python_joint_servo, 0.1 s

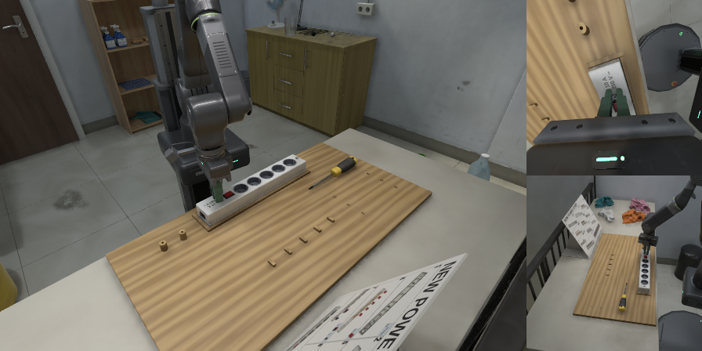R joints 6 31 108 0 41 88, 429 -108 72, 0 0 -100, -100 7 0, 7. Torso joints 424. Base. Camera 1012 -306 556, -71 41 -58, 52 86 -3
arm.servo_j([0.111, 0.538, 1.882, -0.005, 0.721, 1.533])
arm.gripper.move(0.007)
torso.move(0.424)
base.move(0.000, 0.000, 0.000)

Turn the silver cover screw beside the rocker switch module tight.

arm.servo_j([0.109, 0.536, 1.889, -0.005, 0.718, 1.937])
arm.gripper.move(0.000)
